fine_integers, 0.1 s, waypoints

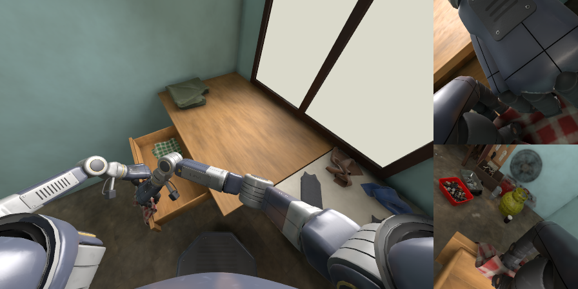R 290 273 772, -5 9 -99, -50 86 10, 0, tips 17 37 124, 22 53 126, 8 52 126, -13 47 122, -27 49 109. L 373 325 772, -5 9 -99, -50 86 10, 0, tips 24 -44 122, 24 -57 127, 5 -44 121, -11 -43 56, -22 -42 51. Base. Head 0 52. Camera 108 3 1408, 62 0 -79, 0 -100 0
28969,27288,77187,8061,-30045,-1556,15,1719,3732,12418,2166,5325,12649,797,5168,12587,-1260,4719,12192,-2746,4896,10935,37261,32509,77151,8146,-30035,-1538,0,2377,-4358,12215,2356,-5680,12681,474,-4428,12116,-1050,-4295,5583,-2204,-4209,5090,0,0,0,12,9060

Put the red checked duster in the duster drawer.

29830,25804,76390,8097,-30100,-1172,0,1999,7509,10417,1866,2922,11510,442,4046,11924,-1246,4748,12111,-2751,4990,10932,38119,30966,76331,8179,-30075,-1273,0,2087,-7283,10580,1905,-3316,11630,471,-3737,11588,-1072,-4319,5555,-2132,-4122,5163,-56,-16,13,59,9114
